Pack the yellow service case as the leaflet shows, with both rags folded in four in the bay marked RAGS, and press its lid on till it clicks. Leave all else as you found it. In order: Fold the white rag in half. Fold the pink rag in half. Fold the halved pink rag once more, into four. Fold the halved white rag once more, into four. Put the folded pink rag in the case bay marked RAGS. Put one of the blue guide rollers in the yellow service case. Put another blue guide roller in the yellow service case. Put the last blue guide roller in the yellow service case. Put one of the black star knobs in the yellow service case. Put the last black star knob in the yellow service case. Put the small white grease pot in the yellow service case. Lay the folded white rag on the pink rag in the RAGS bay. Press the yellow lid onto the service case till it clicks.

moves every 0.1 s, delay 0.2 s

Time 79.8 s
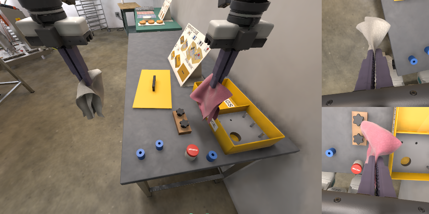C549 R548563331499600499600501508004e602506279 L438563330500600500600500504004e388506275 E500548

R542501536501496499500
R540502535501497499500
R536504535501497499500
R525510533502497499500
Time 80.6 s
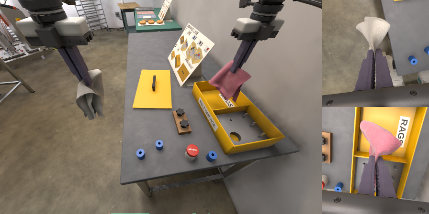C549 R573573361501600504599499517004e596514287 L438563330500600500600500504004e388506275 E500548

R482536516504500500500
R486538509
R492538504
R500537502501500500500
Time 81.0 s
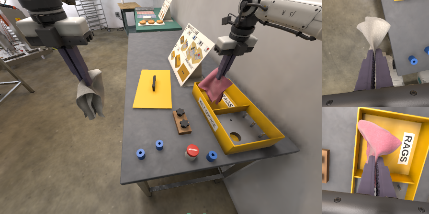C549 R567587367501600508599498517004e592521291 L438563330500600500600500504004e388506275 E500548

R508535501
R517532502e506511499
R524530504e505513500
R525528505501500500500e506514499
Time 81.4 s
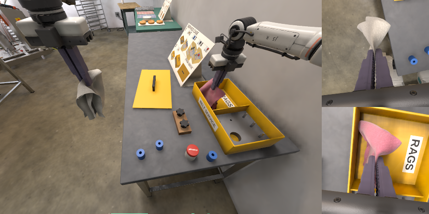C549 R570602368501600508599497517004e594528292 L438563330500600500600500504004e388506275 E500548

R523528504502500500500
R520526504503500499500
R518525503504500499500
R516524503505499499500
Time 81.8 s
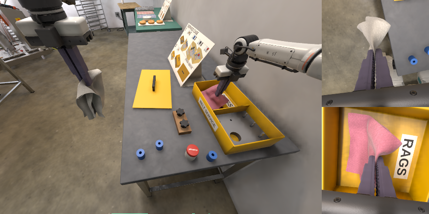C549 R581616370502599511599496516004e596534291 L438563330500600500600500504004e388506275 E500548

R513522502505499499500
R508513501
R502505500501500500500
R500501500
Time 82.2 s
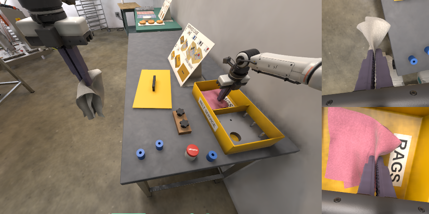C549 R585623371503599517598495517004e600538289 L438563330500600500600500504004e388506275 E500548

hold
hold
R500501500500500500526
hold
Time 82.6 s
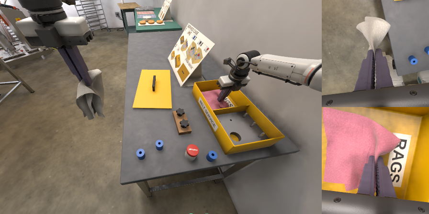C549 R585623371502599517598495517004e601538289 L438563330500600500600500504004e388506275 E500548

hold
hold
hold
hold
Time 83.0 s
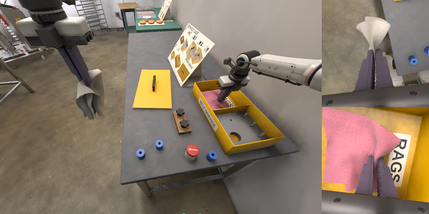C549 R586624371502599517599495516030e601538289 L438563330500600500600500504004e388506275 E500548

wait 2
R501499501
R509494503
R517488503
R516480501
R509471499
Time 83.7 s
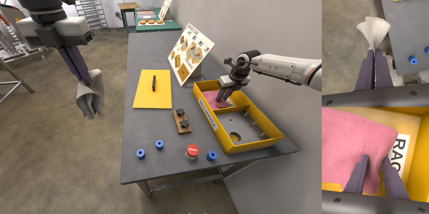C549 R588622371502598517598495517030e601537288 L438563330500600500600500504004e388506275 E500548

R503462500
R498458499500500500520
R486468491499500500500
R474482482
